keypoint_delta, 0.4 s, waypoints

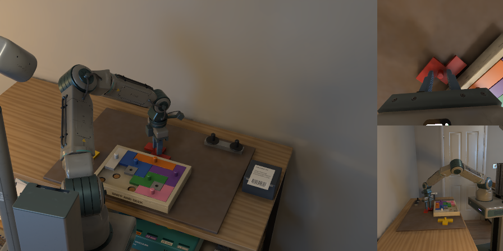R -47 1321 1626, 0 100 0, 37 0 -93, 33. Base. Camera 1363, 3 59 80, 100 -6 0

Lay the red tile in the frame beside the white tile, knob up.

R500501500509500476491500523 B500500500
